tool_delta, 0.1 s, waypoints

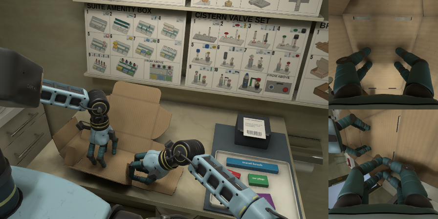R -75 640 619, -68 66 31, 65 74 -17, 0, tips 19 -6 129, 19 3 130, -19 4 130, -19 -5 129. L -195 672 721, 0 100 0, 34 0 94, 51, tips 19 34 131, 19 -34 131, -19 -34 131, -19 35 131. Base. Camera 690, 1 55 84, 100 -2 0

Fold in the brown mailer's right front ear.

R488530469500500500501t500513493i500478486m500477485r500521487 L501499509500500500505t500502500i500497501m500500500r500499500 B500500500
